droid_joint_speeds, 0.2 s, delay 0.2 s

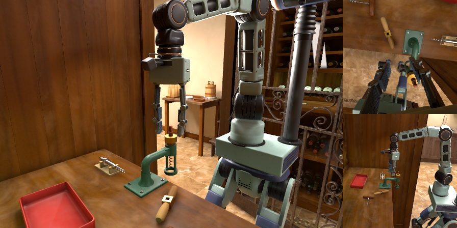R joints -24 7 -31 102 4 71 147, 450 -31 178, 1 0 -100, 43 -90 0, 51. Torso joints 340. Base. Camera 821 349 338, -69 -69 -23, -71 71 0

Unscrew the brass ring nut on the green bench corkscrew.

[0.11, -0.23, -0.08, 0.36, -0.13, -0.17, -0.07, 0.62, 0.000, 0.000, 0.000, 0.00]
